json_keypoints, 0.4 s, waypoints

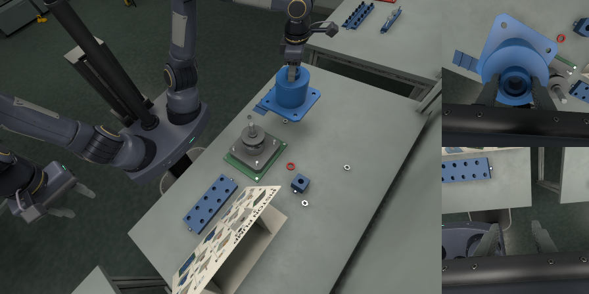R 302 -318 1203, 0 0 -100, 0 -100 0, 50. L 456 383 1125, 0 1 -100, 37 -93 -1, 48. Base. Camera 733 -143 1649, -46 28 -84, 74 65 -19
{"right": {"points": [302.0, -318.3, 1322.9, 302.0, -283.3, 1202.8, 302.0, -353.5, 1202.9]}, "left": {"points": [456.6, 381.7, 1245.2, 468.7, 351.5, 1124.9, 443.7, 414.2, 1125.6]}, "base": [0.0, 0.0, 0.000]}

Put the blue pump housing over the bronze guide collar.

{"right": {"points": [301.5, -319.1, 1322.6, 301.6, -284.0, 1202.6, 301.6, -354.2, 1202.6]}, "left": {"points": [421.9, 246.2, 1310.8, 432.8, 220.1, 1190.8, 411.2, 272.0, 1190.7]}, "base": [0.0, -0.1, 0.000]}
